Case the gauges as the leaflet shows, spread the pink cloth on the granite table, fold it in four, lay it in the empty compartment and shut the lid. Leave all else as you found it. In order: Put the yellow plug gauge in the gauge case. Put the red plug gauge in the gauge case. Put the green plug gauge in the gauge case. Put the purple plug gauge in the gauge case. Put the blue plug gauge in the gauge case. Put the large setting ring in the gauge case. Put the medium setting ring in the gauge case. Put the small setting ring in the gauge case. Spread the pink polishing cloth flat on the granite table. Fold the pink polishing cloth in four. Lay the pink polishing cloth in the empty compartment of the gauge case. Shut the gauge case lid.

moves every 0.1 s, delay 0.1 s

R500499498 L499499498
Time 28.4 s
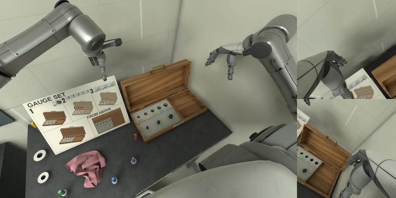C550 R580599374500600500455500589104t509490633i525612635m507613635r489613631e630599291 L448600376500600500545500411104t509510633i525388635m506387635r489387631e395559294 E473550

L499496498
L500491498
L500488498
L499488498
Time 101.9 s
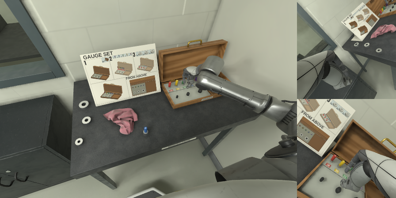C551 R555643393499600503470497595012t515531634i516571636m507547580r489543571e625599303 L358622290501600504487504401000t517461635i517439636m507453580r489456571e354551178 E482550

R465500459
R465500459
R464500460e485518500
R464500460500500500500e482519501
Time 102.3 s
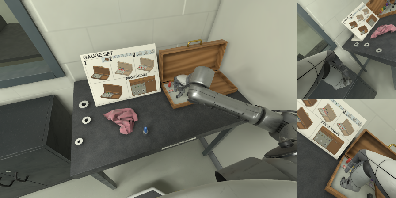C550 R539642376499600503470497595012t515531634i516571636m507547580r489543571e621607301 L358623290501600504487504401000t517461635i517439636m507453580r489456571e354551178 E482550

R465499460
R465499460
R465500460
R465500460
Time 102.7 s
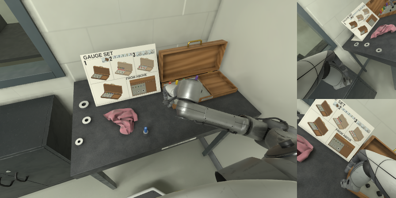C550 R524642359499600504470496595012t515531634i516571636m507547580r489543571e612617301 L358623290501600504487504401000t517461635i517439636m507453580r489456571e354551178 E482550

R465499460
R466499460e463522503
R466500461e462520502
R468501464e461519500
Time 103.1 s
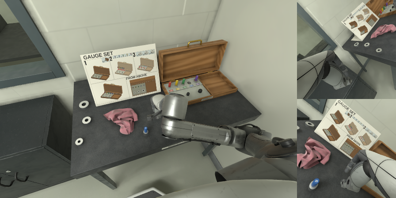C550 R508642341499600504470496595012t515531634i516571636m507547580r489543571e597627301 L358623290501600504487504401000t517461635i517439636m507453580r489456571e354551178 E482550

R477506473
R488511485
R497509494
R501503498
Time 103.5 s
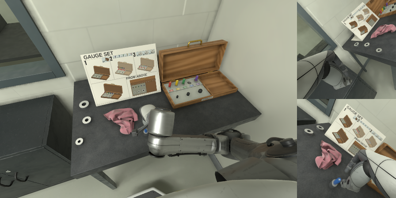C550 R498645330499600504470496595012t515531634i516571636m507547580r489543571e586633299 L359623290501600504487504401000t517461635i517439636m507453580r489456571e355551178 E482550

R501500499
hold
hold
hold
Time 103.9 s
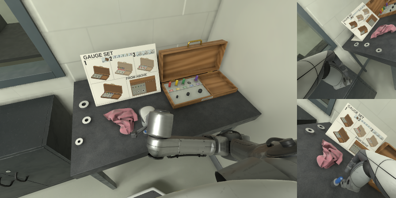C550 R497646330499600503470497595012t515531634i516571636m507547580r489543571e585634299 L358623290501600504487504401000t517461635i517439636m507453580r489456571e354551178 E482550

R502499499
hold
R502500500
hold
